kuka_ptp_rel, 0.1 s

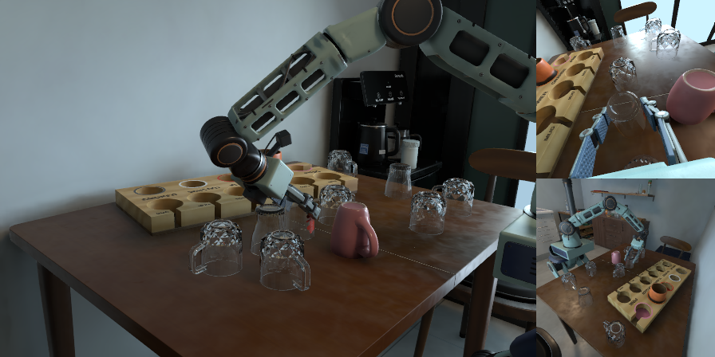R joints -39 56 2 76 -40 89 -35, 495 172 65, 4 -80 -61, -100 -5 0, 64. Torso joints 240. Camera -81 898 373, 65 -71 -26, -73 -68 2

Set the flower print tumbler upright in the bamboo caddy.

PTP_REL {A1 0.23, A2 -0.90, A3 0.13, A4 0.50, A5 0.13, A6 -0.13, A7 -0.26}
GRIP(54.0)
